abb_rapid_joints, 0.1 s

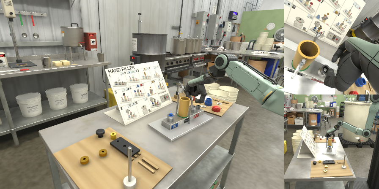R joints 18 -1 112 5 -74 -8, 550 -112 102, 0 0 -100, 99 -17 0, 13, tips 22 34 129, 23 78 131, 8 53 87, -13 49 77. Torso joints 789. Base. Camera 121 613 437, 71 -60 -36, -64 -77 3
MoveAbsJ [17.6,-1.1,111.9,4.7,-74.2,-7.7], vmax, fine, tool0;
g_MoveTo 12.6;
Set_thumb [22.0,33.6,129.1];
Set_index [23.2,78.1,130.8];
Set_middle [8.2,52.7,86.7];
Set_ring [-13.3,48.7,77.4];
Set_torso [788.8];
Set_base [0.0,0.0,0.0];

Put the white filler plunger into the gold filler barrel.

MoveAbsJ [17.6,-0.4,113.9,4.6,-77.1,-7.5], vmax, fine, tool0;
g_MoveTo 12.0;
Set_thumb [22.1,34.3,129.1];
Set_middle [8.2,52.6,88.8];
Set_ring [-13.3,48.4,79.2];
